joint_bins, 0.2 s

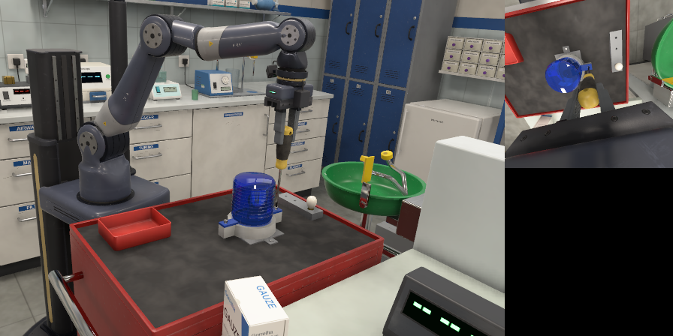R joints -10 40 40 0 100 -161, 596 100 1108, -1 0 -100, 15 99 0, 31. Torso joints 451. Camera 1087 -727 1358, -54 78 -33, 81 59 7

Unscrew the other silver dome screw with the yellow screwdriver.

128 126 127 128 130 127 67 128
